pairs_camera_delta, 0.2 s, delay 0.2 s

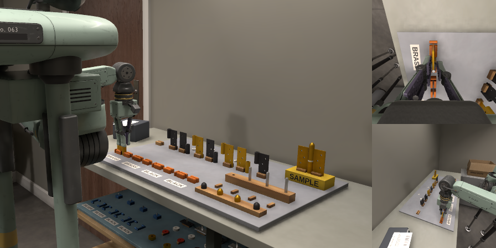R -222 60 1420, -1 98 21, 73 -13 67, 13. Base. Camera 425, 2 -98 -21

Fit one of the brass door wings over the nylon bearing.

position x=+0 y=+0 z=+0 rotation rx=-0.1 ry=+0.1 rz=-0.1 grip=+14
